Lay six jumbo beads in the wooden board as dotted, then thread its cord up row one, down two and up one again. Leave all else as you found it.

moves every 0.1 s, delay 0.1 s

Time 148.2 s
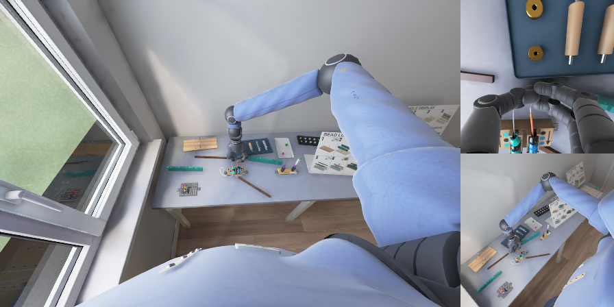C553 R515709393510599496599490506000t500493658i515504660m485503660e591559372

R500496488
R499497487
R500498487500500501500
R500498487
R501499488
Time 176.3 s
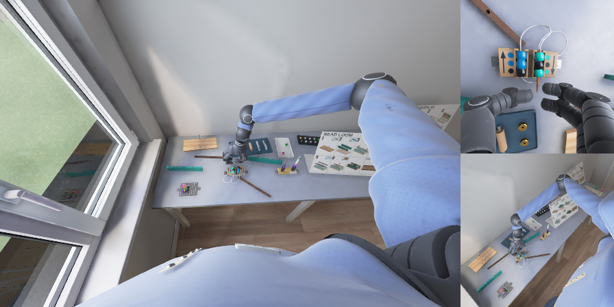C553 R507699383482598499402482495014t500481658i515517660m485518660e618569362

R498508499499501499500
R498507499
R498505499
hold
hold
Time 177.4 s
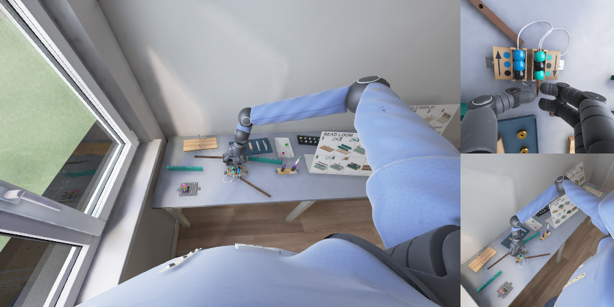C553 R506703383483599498402483497005t500486658i515513660m485513660e616572363

Rt500503500i500495500m500495500
Rt500504500m500496500
Rt500499500i500499499m500500499
Rt500500499i500499498m500500499
hold
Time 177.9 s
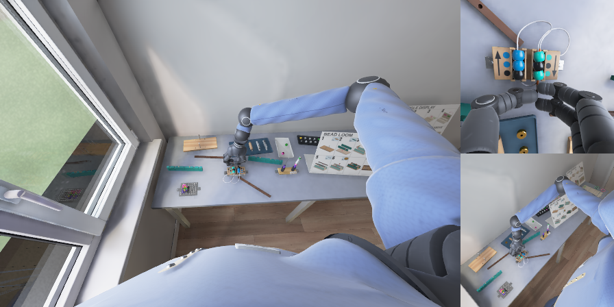C553 R506703383483599498402483497000t500489659i515509660m485508660e616572363

Rt500502499i500497499m500499500
hold
Rt500501500
Rm500499500
R499499501
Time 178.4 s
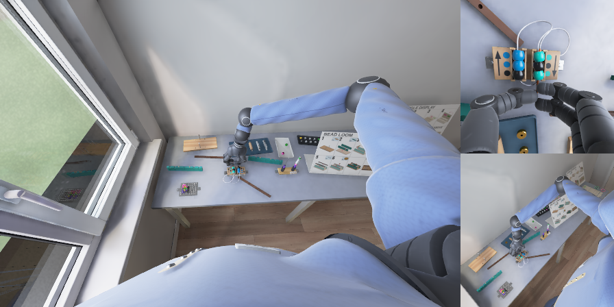C553 R506703383483599498402483497000t500489658i515508660m485507659e616572363

R499499503
R499499503
R499499503
hold
hold
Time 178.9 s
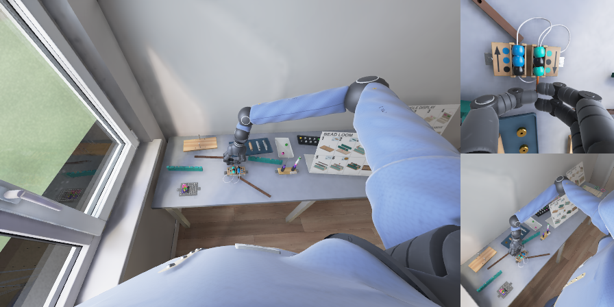C553 R506704385483599498402483497000t500489658i515508660m485506659e616572363

hold
hold
Ri500499500
Rt500499500i500501500m500501500
Rt500498500i500502500m500502500
Rt500496500i500504500m500504500
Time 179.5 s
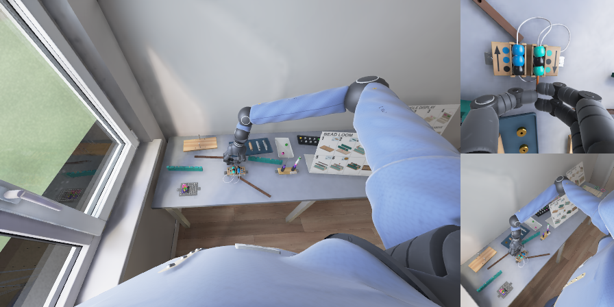C553 R506704385483599498402483497000t500489658i515508660m485507659e615572363

Rt500492500i500509500m500509500
Rt500494500m500509500
Rm500507501
hold
hold
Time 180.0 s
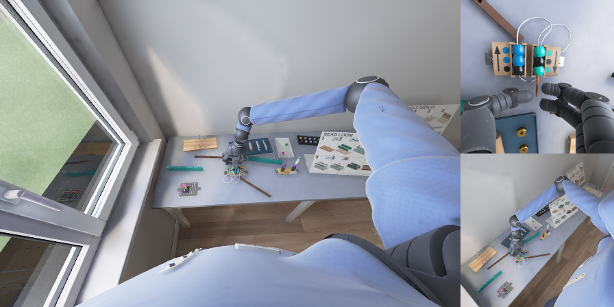C553 R506704385483599498402483497012t500482658i515516660m485516659e615572363

hold
hold
R500499497
R500499496499501500500
R500499495
R499499495499501500500
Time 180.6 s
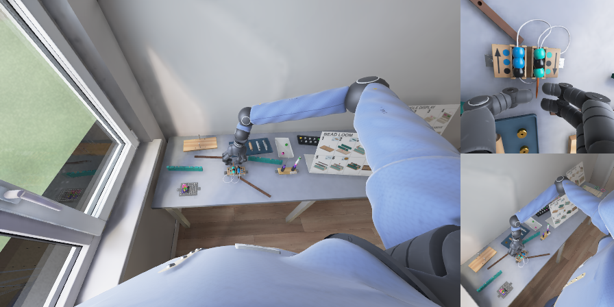C553 R506704384483598497402483497014t500481658i515517660m485517660e616572363

R499499496499501500500
hold
hold
Rt500505500i500496500m500496500
Rt500506500i500495500m500495500
Rm500495500
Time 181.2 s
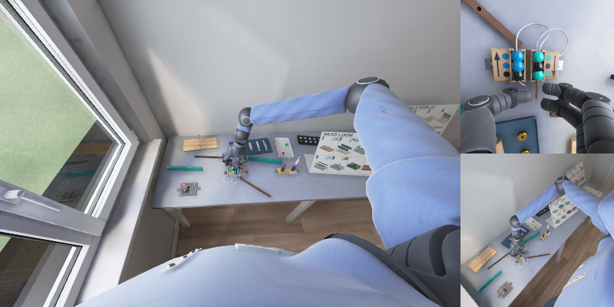C553 R506704383483598496402483499012t500482658i515517660m485517660e616572362

Rt500504500i500495500m500495500
Rt500503500i500495500m500495500
Rt500503500i500495500m500495500
Rt500504500i500496500
Rt500501499i500499499m500499499
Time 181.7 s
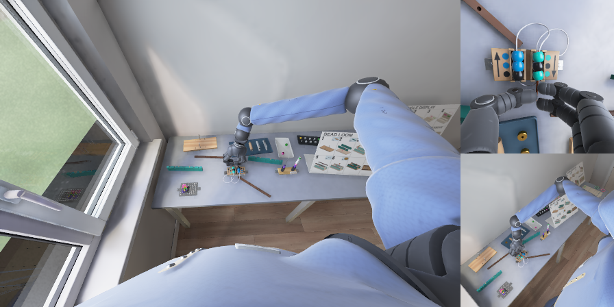C553 R506704383483598496402483499000t500489659i515509660m485509660e616572362

Rt500502498i500498499m500498498
Rt500504497i500497498m500496498
hold
R499498500t500505497i500496498m500496498
R499497503502500500500m500495498
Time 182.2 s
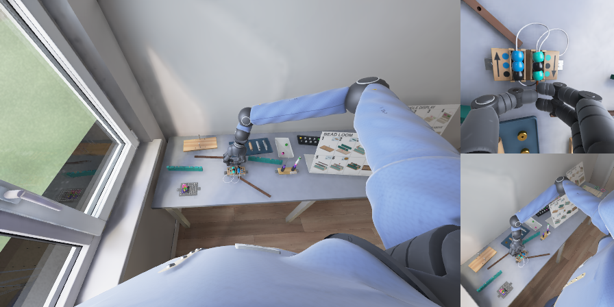C553 R506704383483598496402483499000t500489659i515508660m485508660e616572362

R498496508504500500500t500506496
R498497514i500496498e497496502
R498498520
R498498525t500505497m500496498
R497498528501500500500t500503499i500498499m500498499
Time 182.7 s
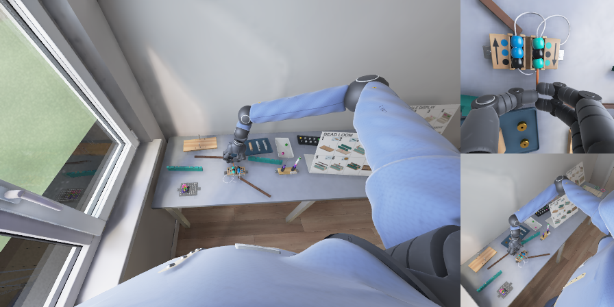C553 R505703389483598499402483498000t500490658i515508660m485507660e615571363

R492496527503497499500
R485494523504493499500e477494510
R477491517505488498500
R474489510507484497500
R471489505508483497500
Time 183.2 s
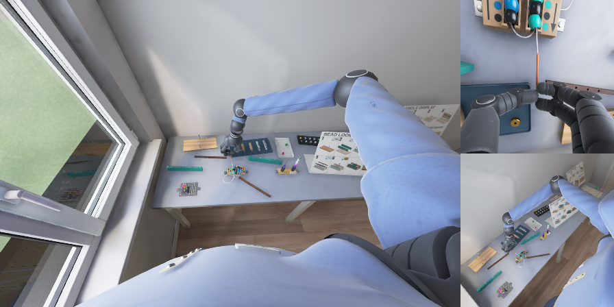C553 R500701402484599502402484487000t500490659i515508660m485508660e605568367

R471489504507483497500
R472489504507483497500e468488510
R472490503507483497500
R472489502507483497500
R472490501507482497500
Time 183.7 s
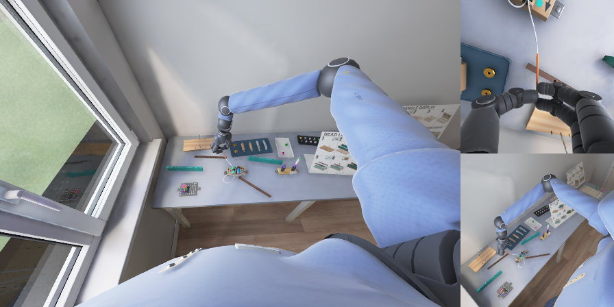C553 R485696405487599510411493456000t500490659i515508660m485508660e590561372

R473491501507482497500
R474491500507483497500
R475492498507483497500e474488504
R476492497507482497500
R477493496506482497500
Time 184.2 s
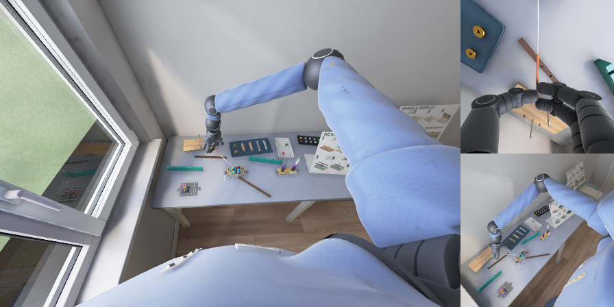C553 R471692406488598518430505429000t500490659i515508660m485508660e576556375

R480495495505483497500
R483497493504483496500
R484498490503482496500
R488499487502482496500
R493502483500482496500e487492501
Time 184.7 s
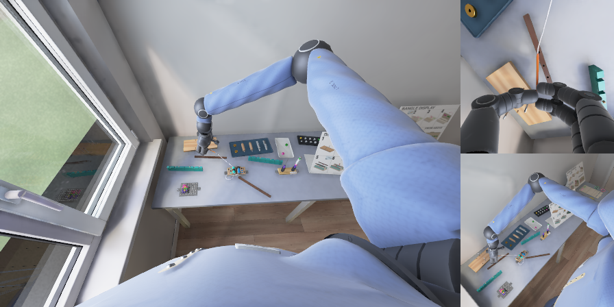C553 R461690403488597523457515411000t500490659i515508660m485508660e565551376

R500506478497483495500e489495501
R507509473494484493500
R515513467491485492500
R519516465490487492500
R519520468490490493500
